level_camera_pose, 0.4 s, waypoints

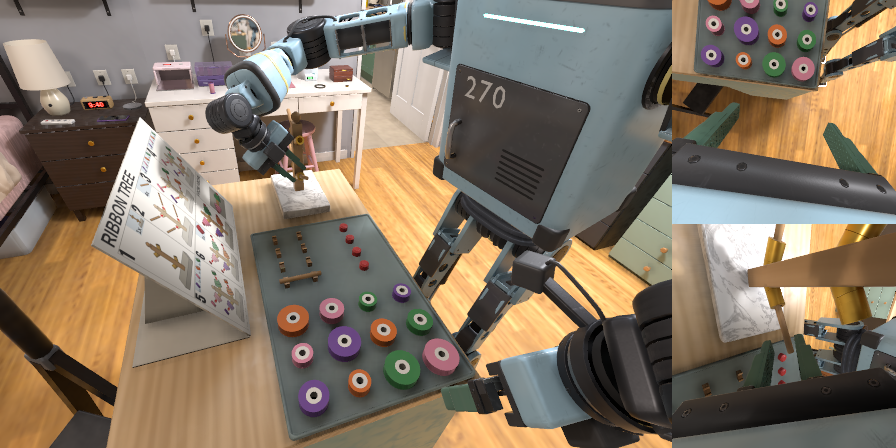R -85 398 703, 59 76 27, 62 -64 46, 28. L 190 339 159, -9 93 36, 97 0 22, 110. Base. Camera 530, 2 62 78, 100 -4 0
R479600426559576527562436546028 L548585290491593536597500522110 B500500500

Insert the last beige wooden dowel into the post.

R478594410558579518580440507028
